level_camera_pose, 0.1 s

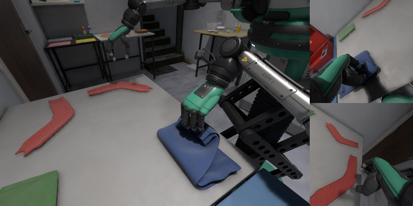R -173 188 668, 0 100 0, -98 0 -19, 44, tips 15 17 124, 21 76 125, 4 77 125, -12 77 122, -28 78 109. L 104 301 322, 6 100 4, 88 -7 47, 3, tips 16 -40 123, 20 -58 126, 4 -57 124, -13 -52 122, -28 -53 109. Base. Camera 487, -3 57 82, 100 5 0
R457547417500600500402500481044t500500500i500500500m500500500r500500500l500500500 L526575331506600504588493547003t500500500i500500500m500500500r500500500l500500500 B500500500

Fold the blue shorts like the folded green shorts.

L525574330506600504588493547000t503472486i500519492m500507497
